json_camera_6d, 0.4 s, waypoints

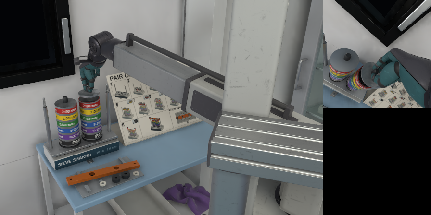R -274 -74 1343, -2 89 45, -55 -39 74, 10, tips 16 35 121, 23 61 122, 6 59 123, -7 29 64, -17 31 56. Base. Camera 814, 2 -89 -45
{"arm": {"position": [-0.274, -0.074, 1.343], "rotation": [-0.837, 0.234, -0.495, -0.547, -0.385, 0.743], "gripper": 0.010, "thumb": [0.016, 0.035, 0.121], "index": [0.023, 0.061, 0.122], "middle": [0.006, 0.059, 0.123], "ring": [-0.007, 0.029, 0.064], "little": [-0.017, 0.031, 0.056]}, "base": [0.000, 0.000, 0.000]}

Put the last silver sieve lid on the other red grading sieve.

{"arm": {"position": [-0.275, -0.061, 1.348], "rotation": [-0.837, 0.234, -0.495, -0.548, -0.385, 0.743], "gripper": 0.000, "thumb": [0.016, 0.049, 0.116], "index": [0.022, 0.054, 0.120], "middle": [0.005, 0.051, 0.119], "ring": [-0.008, 0.029, 0.063], "little": [-0.016, 0.031, 0.057]}, "base": [0.000, 0.000, 0.000]}
